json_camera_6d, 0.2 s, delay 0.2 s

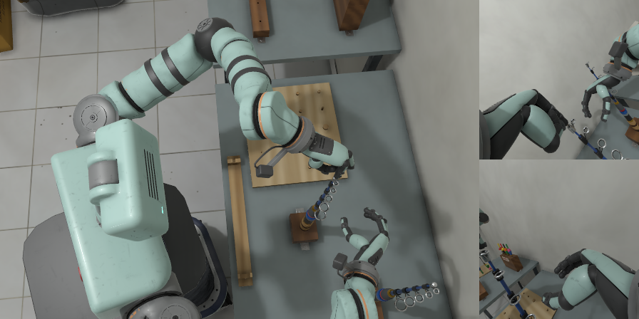R 237 118 909, -28 -60 75, 95 -30 11, 38, tips 13 14 104, 18 64 105, 4 65 105. L 181 27 840, 30 47 83, -93 -5 37, 0, tips 18 -37 68, 14 -40 105, 5 -37 62. Base. Camera 1305, 0 -34 -94
{"right": {"position": [0.237, 0.118, 0.909], "rotation": [-0.160, -0.745, -0.648, 0.947, -0.302, 0.113], "gripper": 0.038, "thumb": [0.013, 0.014, 0.104], "index": [0.018, 0.064, 0.105], "middle": [0.004, 0.065, 0.105]}, "left": {"position": [0.181, 0.027, 0.840], "rotation": [-0.213, 0.882, -0.421, -0.929, -0.049, 0.368], "gripper": 0.000, "thumb": [0.018, -0.037, 0.068], "index": [0.014, -0.040, 0.105], "middle": [0.005, -0.037, 0.062]}, "base": [0.000, 0.000, 0.000]}

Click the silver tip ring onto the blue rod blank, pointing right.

{"right": {"position": [0.237, 0.118, 0.909], "rotation": [-0.162, -0.745, -0.648, 0.947, -0.302, 0.112], "gripper": 0.038, "thumb": [0.013, 0.014, 0.104], "index": [0.018, 0.064, 0.106], "middle": [0.004, 0.065, 0.106]}, "left": {"position": [0.181, 0.024, 0.830], "rotation": [-0.213, 0.882, -0.421, -0.928, -0.048, 0.369], "gripper": 0.000, "thumb": [0.018, -0.038, 0.068], "index": [0.014, -0.040, 0.105], "middle": [0.005, -0.037, 0.062]}, "base": [0.000, 0.000, 0.000]}
